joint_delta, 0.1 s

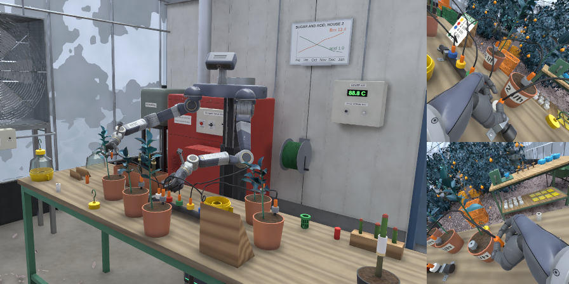R joints 52 67 -87 56 125 -31 4, 687 -248 193, 22 81 -54, 97 -26 0, 2, tips 18 34 106, 18 58 108, 6 46 62, -10 44 56, -22 42 51. L joints 29 28 -63 72 -37 -42 144, 672 142 101, 77 -44 -46, -49 -87 1, 13, tips 17 -27 106, 17 -67 108, 7 -44 75, -10 -40 66, -21 -39 60. Torso joints 687. Base. Camera 1783 1368 624, -76 -62 -18, -64 77 3

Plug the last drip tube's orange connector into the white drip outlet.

R492500502497499499501498t501510496i502488492m500500499r500500499l500500500 L531491488526526512455501t500500500i500500500m500500500r500500500l500500500 B500500500
